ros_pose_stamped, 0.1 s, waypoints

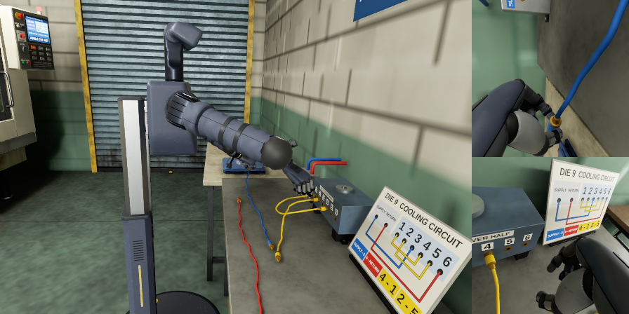R 526 -227 1025, 24 11 -96, 49 -87 3, 19, tips 15 23 124, 15 71 125, 6 43 75, -10 40 66, -22 39 60. L 518 422 929, 35 62 -70, -87 49 0, 5, tips 16 -32 124, 16 -60 125, 7 -45 62, -10 -43 56, -22 -42 51. Base. Camera -15 -1165 1459, 26 93 -27, 97 -26 3
right_pose: {position: {x: 0.5260, y: -0.2269, z: 1.0254}, orientation: {x: -0.958, y: -0.255, z: -0.131, w: 0.020}}
right_gripper: {position: 0.0187}
right_thumb: {thumb_x: 0.0146, thumb_y: 0.0233, thumb_z: 0.1241}
right_index: {index_x: 0.0151, index_y: 0.0707, index_z: 0.1253}
right_middle: {middle_x: 0.0062, middle_y: 0.0434, middle_z: 0.0745}
right_ring: {ring_x: -0.0101, ring_y: 0.0403, ring_z: 0.0658}
right_little: {little_x: -0.0216, little_y: 0.0387, little_z: 0.0596}
left_pose: {position: {x: 0.5181, y: 0.4221, z: 0.9287}, orientation: {x: -0.465, y: 0.796, z: 0.194, w: 0.336}}
left_gripper: {position: 0.0049}
left_thumb: {thumb_x: 0.0156, thumb_y: -0.0324, thumb_z: 0.1240}
left_index: {index_x: 0.0156, index_y: -0.0598, index_z: 0.1254}
left_middle: {middle_x: 0.0067, middle_y: -0.0448, middle_z: 0.0625}
left_ring: {ring_x: -0.0100, ring_y: -0.0426, ring_z: 0.0561}
left_little: {little_x: -0.0217, little_y: -0.0417, little_z: 0.0509}
base: {forward: 0.0000, left: 0.0000, turn_left: 0.000}

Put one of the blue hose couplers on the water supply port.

right_pose: {position: {x: 0.4865, y: -0.2623, z: 1.0227}, orientation: {x: -0.941, y: -0.339, z: 0.006, w: -0.011}}
right_gripper: {position: 0.0189}
right_thumb: {thumb_x: 0.0147, thumb_y: 0.0231, thumb_z: 0.1241}
right_index: {index_x: 0.0150, index_y: 0.0708, index_z: 0.1253}
right_middle: {middle_x: 0.0066, middle_y: 0.0431, middle_z: 0.0746}
right_ring: {ring_x: -0.0102, ring_y: 0.0404, ring_z: 0.0654}
right_little: {little_x: -0.0213, little_y: 0.0387, little_z: 0.0596}
left_pose: {position: {x: 0.5796, y: 0.3715, z: 0.9538}, orientation: {x: -0.309, y: 0.872, z: 0.124, w: 0.359}}
left_gripper: {position: 0.0000}
left_thumb: {thumb_x: 0.0176, thumb_y: -0.0544, thumb_z: 0.1152}
left_index: {index_x: 0.0195, index_y: -0.0374, index_z: 0.1160}
left_middle: {middle_x: 0.0067, middle_y: -0.0448, middle_z: 0.0623}
left_ring: {ring_x: -0.0101, ring_y: -0.0428, ring_z: 0.0559}
left_little: {little_x: -0.0213, little_y: -0.0417, little_z: 0.0509}
